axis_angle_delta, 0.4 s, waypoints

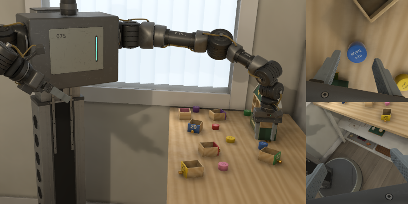R 391 -177 329, -10 78 -62, 99 12 -1, 110. L 516 665 57, 0 0 -100, -59 -80 0, 55. Base. Camera 1482 -547 693, -79 52 -32, 54 84 4

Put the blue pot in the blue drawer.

right position: 0.0 0.0 0.0
left position: -0.1 0.0 -2.4; rotation: -0.06 0.14 0.99 0.2
base: 0.0 0.0 0.0
